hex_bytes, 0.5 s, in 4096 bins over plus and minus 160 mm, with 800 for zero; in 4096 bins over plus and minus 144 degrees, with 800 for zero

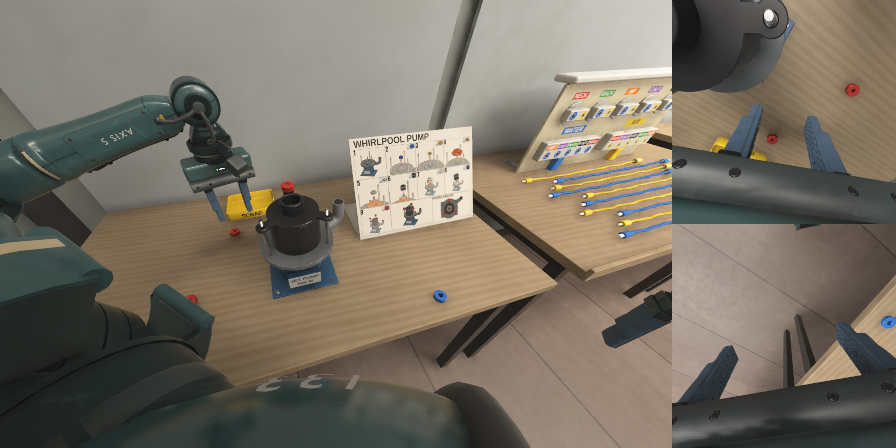R 414 300 93, 0 100 0, -88 0 48, 110. L -217 294 381, -1 100 0, -83 -1 -56, 47. Base. Head 29 41. Camera 506, 0 66 75, 100 0 0

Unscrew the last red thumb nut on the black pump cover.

800800800800800800000797281583800802A3A929800800800800800
